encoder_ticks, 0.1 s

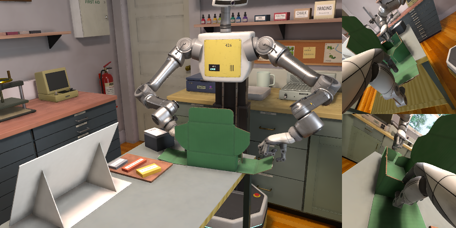R joints 37 35 -51 97 78 -46 -27, 586 -16 29, -4 29 -96, 27 93 27, 0, tips 19 45 122, 19 61 124, 6 49 68, -11 46 59. L joints 27 58 -30 88 109 -69 -73, 569 341 43, 2 -20 -98, -9 97 -20, 27, tips 15 -20 122, 17 -81 123, 7 -47 81, -11 -44 71. Torso joints 802. Base. Camera 1818 476 637, -86 -42 -30, -42 91 -5
2473,2441,1464,3155,2937,1527,1736,0,19,45,122,19,61,124,6,49,68,-11,46,59,2350,2703,1706,3050,3286,1265,1214,27,15,-20,122,17,-81,123,7,-47,81,-11,-44,71,802,0,0,2048

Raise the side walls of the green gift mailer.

2474,2434,1459,3137,2945,1521,1734,0,20,56,118,21,48,118,7,49,68,-11,47,60,2352,2701,1705,3045,3286,1263,1213,27,15,-21,122,17,-81,123,7,-47,80,-11,-44,71,801,0,0,2048
